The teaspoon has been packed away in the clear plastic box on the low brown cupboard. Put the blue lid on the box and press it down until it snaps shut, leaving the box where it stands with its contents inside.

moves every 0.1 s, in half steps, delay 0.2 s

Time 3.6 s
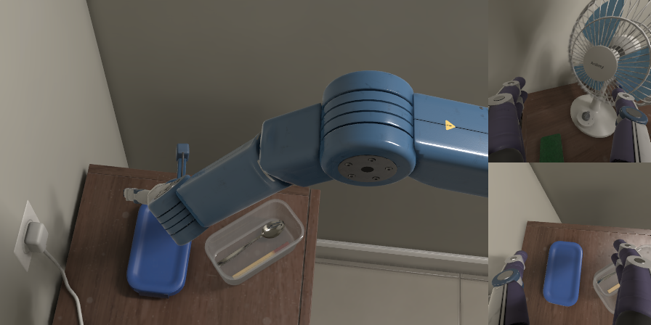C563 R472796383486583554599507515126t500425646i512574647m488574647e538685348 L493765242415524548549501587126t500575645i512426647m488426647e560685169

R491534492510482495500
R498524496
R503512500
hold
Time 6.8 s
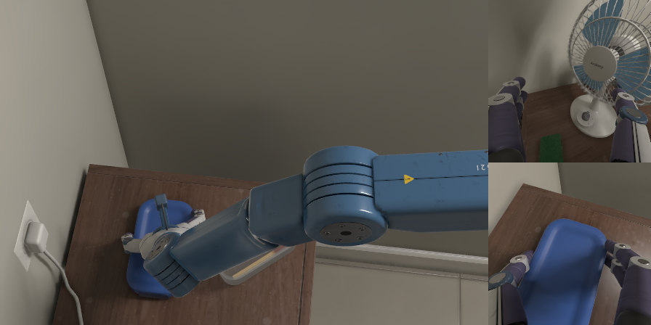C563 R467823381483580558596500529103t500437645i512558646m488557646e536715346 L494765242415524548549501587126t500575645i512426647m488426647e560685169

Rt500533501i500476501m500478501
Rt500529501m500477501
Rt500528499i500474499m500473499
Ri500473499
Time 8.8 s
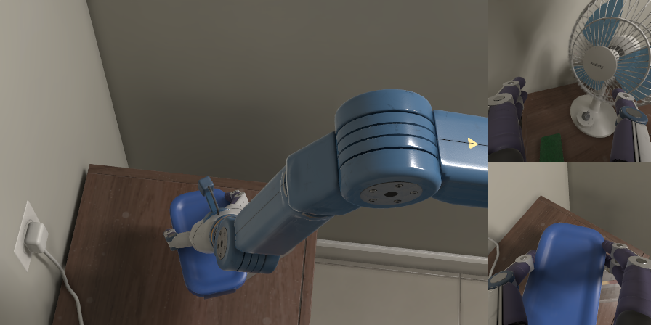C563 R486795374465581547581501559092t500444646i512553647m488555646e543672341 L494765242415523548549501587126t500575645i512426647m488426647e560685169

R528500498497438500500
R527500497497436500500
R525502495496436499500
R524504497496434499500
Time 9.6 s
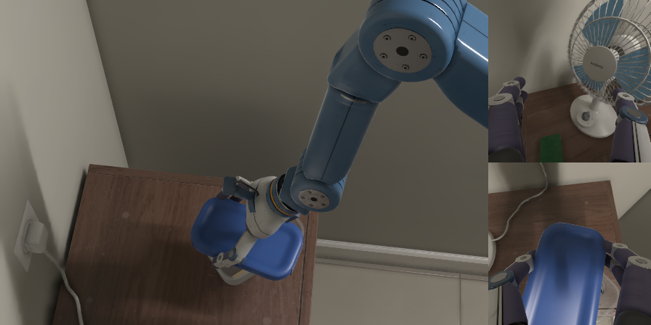C563 R494797370444583496500505600092t500444646i512553647m488555646e553670380 L494765242415524548549501587126t500575645i512426647m488426647e560685169

R520502499498450499500
R517504499498454499500
R515504497500458500500
R515504497499458502500
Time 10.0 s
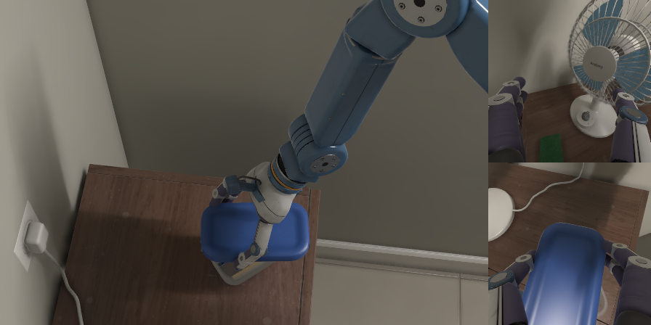C563 R496798370451583474464508593092t500444646i512553647m488555646e560673392 L494764242415523548549501587126t500575645i512426647m488426647e560685169

R513506498499458502500
R511510496499454502500
R511512496498454499500
R511518499498464499500
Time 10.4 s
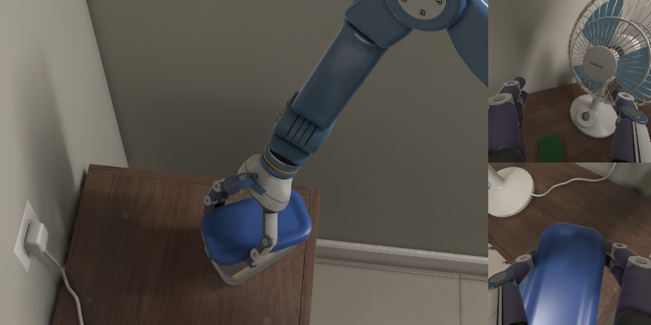C563 R497799370460582459437508577092t500444646i512553647m488555646e560677395 L494764242415523548549501587126t500575645i512426647m488426647e560685169

R510518501498476499500
R507514501
R506506500
R506502500502500501500
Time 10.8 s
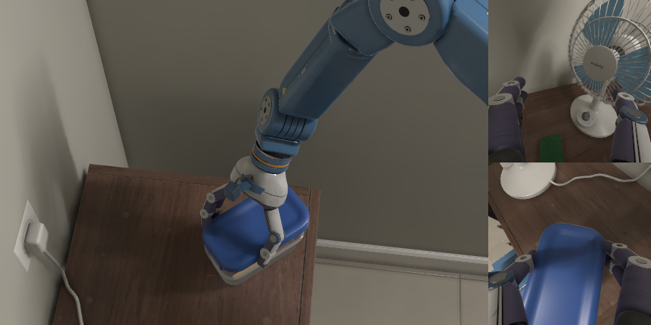C563 R498803369470582451423509563092t500444646i512553647m488555646e557681394 L493765242415524548549501587126t500575645i512426647m488426647e560685169

hold
hold
hold
hold
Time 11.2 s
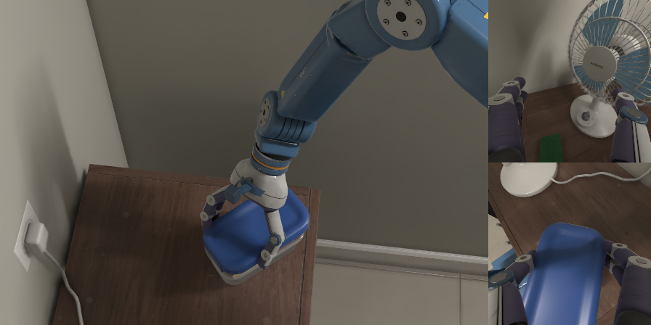C563 R499803369470582451423509563092t500444646i512553647m488555646e556682393 L494765242415524548549501587126t500575645i512426647m488426647e560685169

hold
R503502503503502500500
R502508501504504498500
R500510500506504500500
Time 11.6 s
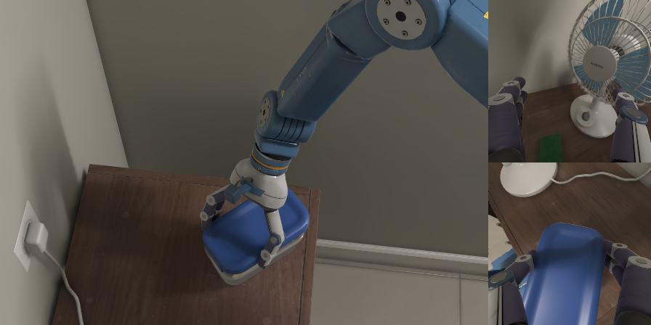C563 R498804369470582452423509563092t500444646i512553647m488555646e556682393 L494764242415524548549501587126t500575645i512426647m488426647e560685169

R500510500506502500500
R503510500
R504508501
R506508502
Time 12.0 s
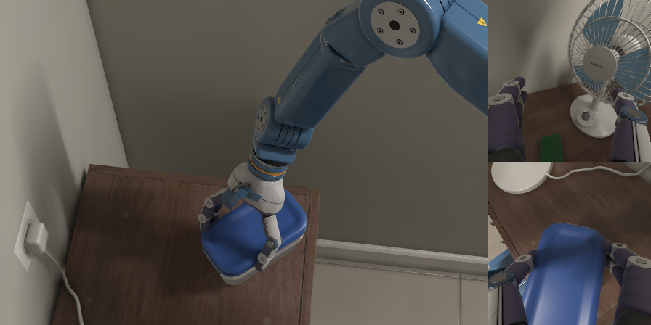C563 R498806369470584455424508564092t500444646i512553647m488555646e554683391 L494765242415524548549501587126t500575645i512426647m488426647e560685169

R504510501
R504510501
R506510500
R508508499
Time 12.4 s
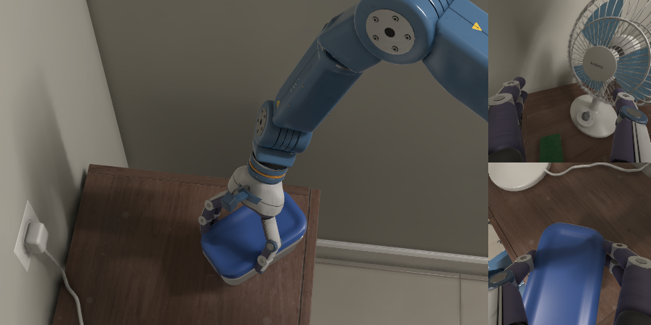C563 R498809369470584455424508564092t500444646i512553647m488555646e553685390 L494764242415524548549501587126t500575645i512426647m488426647e560685169

R511504499
R513504498502502504500
R510506498505502510500
R508510499506500511500
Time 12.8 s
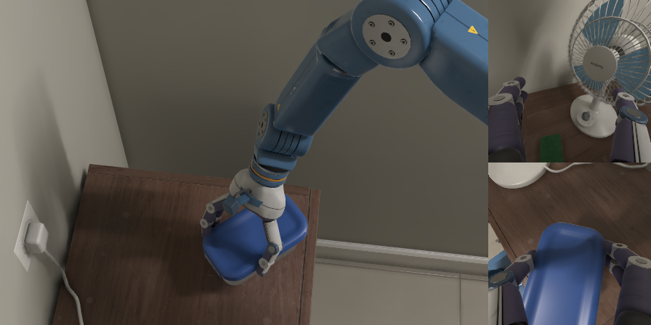C563 R499810368469584455424507565092t500444646i512553647m488555646e553686390 L494765242415524548549501587126t500575645i512426647m488426647e560685169

R507510501505500510500
R506510500503500505500
R504504501
R506498500
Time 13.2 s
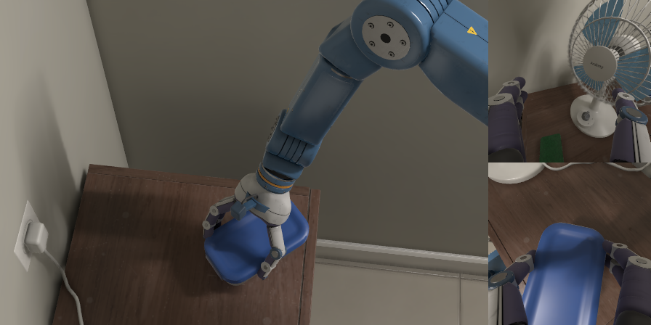C563 R499812368464583458424500565092t500444646i512553647m488554646e552687390 L494764242415523548549501587126t500575645i512426647m488426647e560685169

hold
hold
L508496491
hold
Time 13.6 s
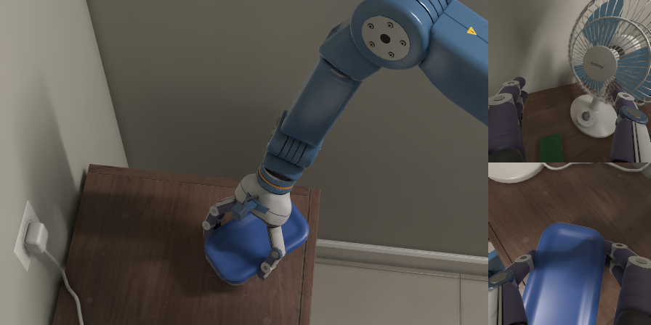C563 R499812368464583458424500565092t500444646i512553647m488554646e552686390 L494765242415524548549501587126t500575645i512426647m488426647e560685169

hold
R504500501t500528499i500475499m500472499
R504506501t500533497i500472498m500468498
R506514500t500534497i500471498
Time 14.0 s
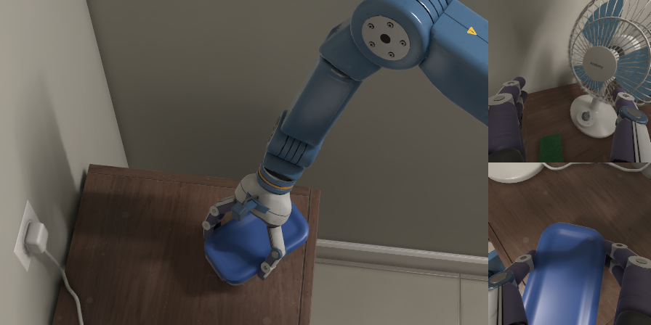C563 R499812368464583458424500565092t500444646i512553647m488554646e552687390 L494764242415524548549501587126t500575645i512426647m488426647e560684169

R506518500m500468498
R506520500
Rt500534498m500469498
R506520502
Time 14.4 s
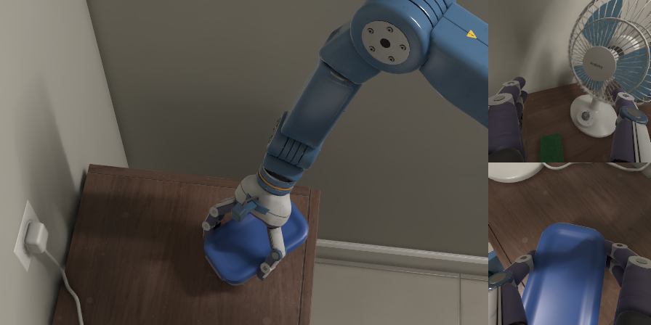C563 R499813368464583458424499565091t500445645i512553646m488554646e552688390 L494764242415523548549501587126t500575645i512426647m488426647e560684169

hold
R506518502
hold
hold
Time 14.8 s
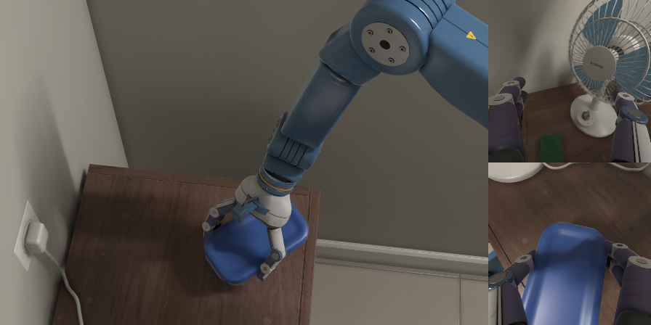C563 R499813368464583458424499565091t500446645i512553646m488554646e552688390 L494764242415523548549501587126t500575645i512426647m488426647e560684169

hold
hold
hold
R506512502t500521500i500482500m500481500
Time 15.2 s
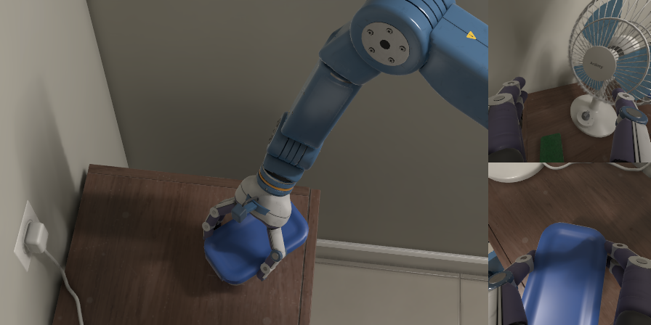C563 R499813368464583458424500565091t500445645i512553646m488554646e552688390 L494764242415523548549501587126t500575645i512426647m488426647e560684169

R506506502t500503500i500497500m500497500
R506504502t500498500i500502500m500502500
R506500502t500497500i500503500m500503500
R506492502t500494501i500508501m500507501
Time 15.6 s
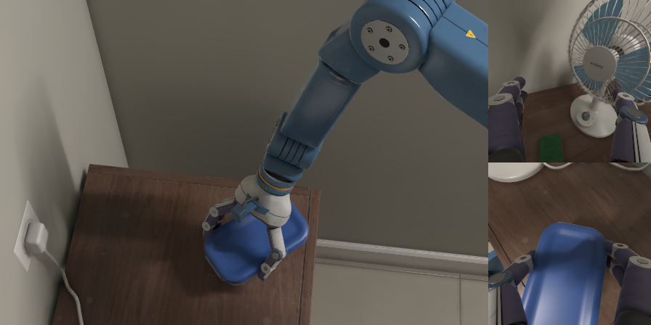C563 R499813368464583458424500565095t500443645i512555646m488556646e552687390 L494765242415523548549501587126t500575645i512426647m488426647e560684169

R504480501t500481500i500521500m500520500
R504458501t500484501i500518500m500516500
R504438501t500491500i500510499
R504424501497502503500t500498500
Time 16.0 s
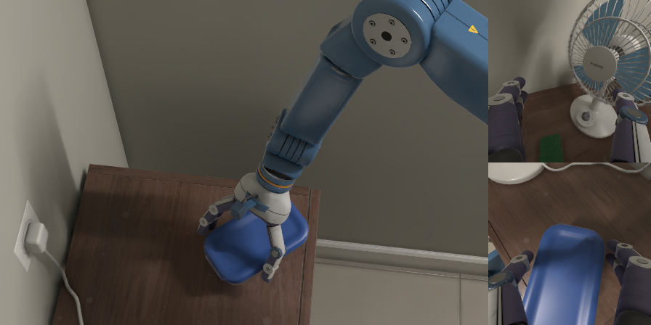C563 R499809368464583458424500565126t500427646i512573647m488573647e554684391 L493764242415524548549501587126t500575645i512426647m488426647e560684169

R504416501i500499500
R506422502497500503500
R506436502497500503500
R506458502
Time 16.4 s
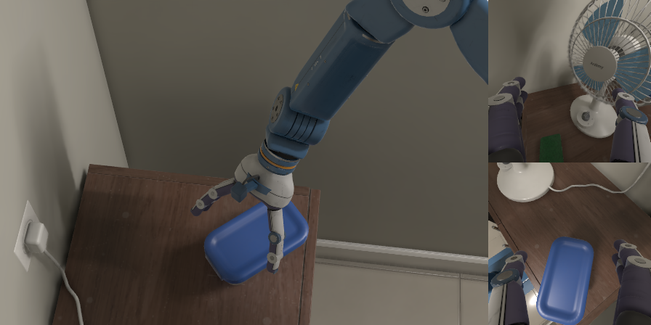C563 R498792368462582457424499565126t500425645i512574646m488574646e564672397 L494764242415523548549501587126t500575645i512426647m488426647e560684169

R506478505
R506490505498500499500
hold
hold
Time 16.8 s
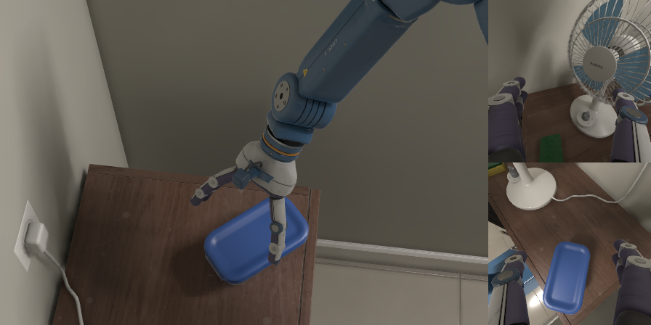C563 R499786368462581456424500565126t500425645i512574646m488574646e569669399 L494764242415524548549501587126t500575645i512426647m488426647e560684169

hold
hold
hold
hold
